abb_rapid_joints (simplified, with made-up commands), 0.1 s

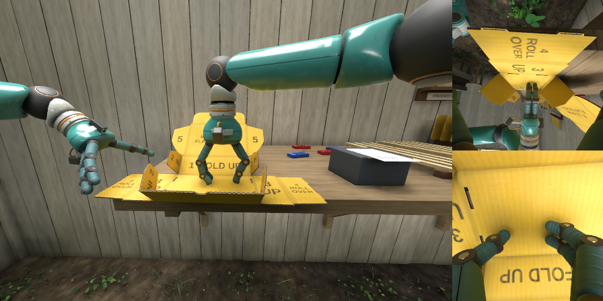R joints 103 26 -69 71 82 -90 -24, 542 33 19, 0 1 -100, 0 100 1, 50, tips 0 -34 146, 12 33 146, -12 33 147. L joints 58 72 -34 85 125 -73 -167, 522 246 46, 0 -77 -64, 100 0 0, 126, tips 0 102 125, 12 -102 129, -12 -101 130. Torso joints 413. Base. Head 3 14. Camera 192 5 174, 97 5 -24, 5 -100 0
T_ROB_R: MoveAbsJ [103.1,25.6,-69.4,70.9,81.7,-90.2,-23.7], v10, fine, tool0;
T_ROB_R: g_MoveTo 50.0;
T_ROB_R: Set_thumb [0.0,-34.0,145.5];
T_ROB_R: Set_index [11.5,33.0,146.5];
T_ROB_R: Set_middle [-11.5,33.2,146.5];
T_ROB_L: MoveAbsJ [58.3,72.0,-34.2,84.7,124.8,-72.9,-166.7], v10, fine, tool0;
T_ROB_L: g_MoveTo 126.1;
T_ROB_L: Set_thumb [0.0,102.2,125.5];
T_ROB_L: Set_index [11.5,-102.5,128.9];
T_ROB_L: Set_middle [-11.5,-100.8,129.6];
Set_torso [413.0];
Set_base [0.0,0.0,0.0];
Set_head [3.1,13.8];

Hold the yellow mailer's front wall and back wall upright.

T_ROB_R: MoveAbsJ [102.6,25.3,-69.8,70.5,81.4,-89.6,-23.9], v80, fine, tool0;
T_ROB_R: g_MoveTo 51.2;
T_ROB_R: Set_thumb [0.0,-33.0,145.4];
T_ROB_R: Set_index [11.5,35.1,146.8];
T_ROB_R: Set_middle [-11.5,35.3,147.6];
T_ROB_L: MoveAbsJ [58.1,69.8,-36.0,85.6,124.9,-69.2,-167.1], v200, fine, tool0;
T_ROB_L: Set_thumb [0.0,102.2,125.0];
T_ROB_L: Set_index [11.5,-102.7,128.7];
T_ROB_L: Set_middle [-11.5,-102.1,128.4];
Set_torso [410.9];
Set_base [0.1,-0.1,0.0];
